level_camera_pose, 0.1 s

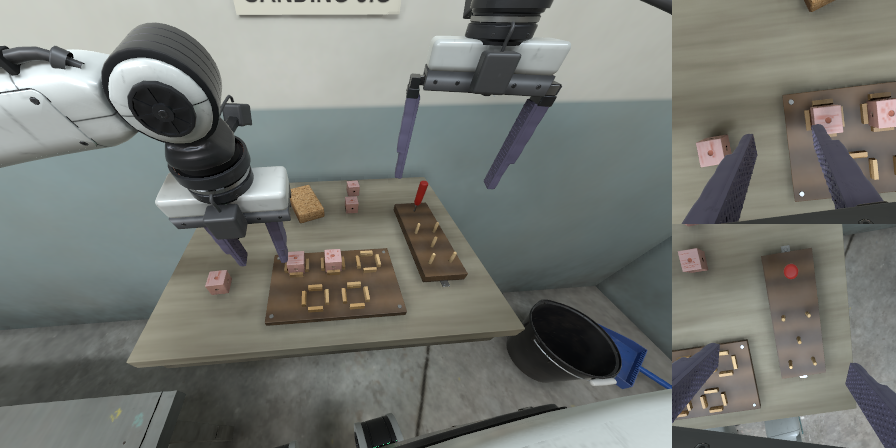R 172 189 311, 0 100 0, 98 0 -22, 128. L -122 295 232, -1 98 18, 99 -1 11, 57. Base. Head -12 44. Camera 369, 0 69 72, 100 0 0
R543547328500600500598500478128 L470574308499598518599499511057 B500500500 E500500

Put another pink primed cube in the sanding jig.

L457575306499600508599500512058
